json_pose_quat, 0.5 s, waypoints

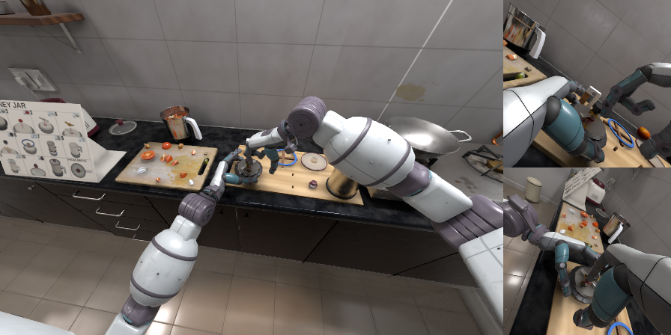R 646 56 96, 0 0 -100, 34 94 0, 45, tips 21 11 153, 22 98 155, 9 54 93. L 662 110 41, 55 -77 -31, -83 -54 -14, 118, tips 24 -3 155, 38 -152 142, 7 -131 154. Base. Head 10 47. Camera 213 14 545, 67 12 -73, 17 -99 0
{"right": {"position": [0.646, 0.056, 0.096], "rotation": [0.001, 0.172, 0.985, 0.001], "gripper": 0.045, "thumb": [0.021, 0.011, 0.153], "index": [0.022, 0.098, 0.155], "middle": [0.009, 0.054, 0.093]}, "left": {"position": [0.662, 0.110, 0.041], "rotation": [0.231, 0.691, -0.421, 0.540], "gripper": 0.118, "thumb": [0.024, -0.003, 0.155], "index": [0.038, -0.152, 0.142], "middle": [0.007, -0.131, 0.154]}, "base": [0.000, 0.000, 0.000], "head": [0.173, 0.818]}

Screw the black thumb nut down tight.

{"right": {"position": [0.662, 0.079, 0.096], "rotation": [-0.001, 0.171, 0.985, 0.000], "gripper": 0.049, "index": [0.021, 0.108, 0.155]}, "left": {"position": [0.663, 0.111, 0.040], "rotation": [0.232, 0.692, -0.420, 0.540], "gripper": 0.103, "thumb": [0.021, -0.028, 0.155], "index": [0.037, -0.152, 0.142], "middle": [0.007, -0.107, 0.155]}}
